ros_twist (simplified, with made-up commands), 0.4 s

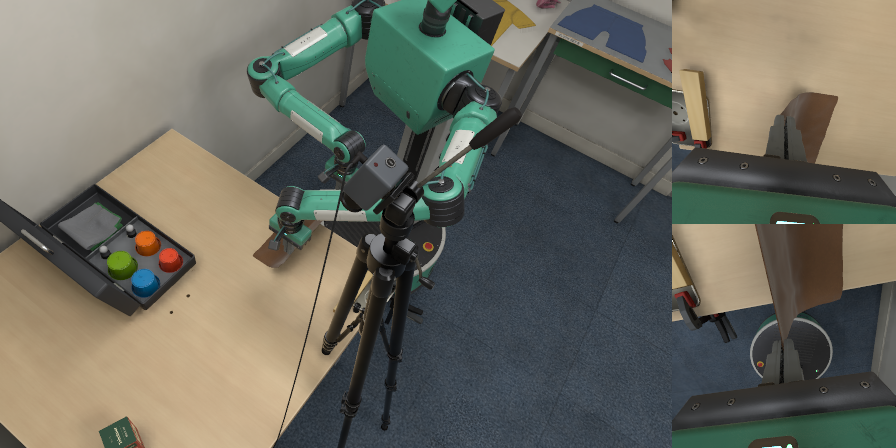R 423 121 171, 0 -1 -100, 32 -95 1, 2. L 670 207 172, 0 -1 -100, 32 -95 1, 2. Base. Camera 1139 850 1418, -41 -42 -81, -80 59 11

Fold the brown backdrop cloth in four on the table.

right_twist: {linear: {x: -0.028, y: 0.081, z: -0.051}, angular: {x: 0.00, y: 0.00, z: 0.00}}
right_gripper: {position: 0.000}
left_twist: {linear: {x: -0.028, y: 0.078, z: -0.052}, angular: {x: 0.00, y: 0.00, z: 0.00}}
left_gripper: {position: 0.000}
cmd_vel: {linear: {x: 0.000, y: 0.000}, angular: {z: 0.000}}
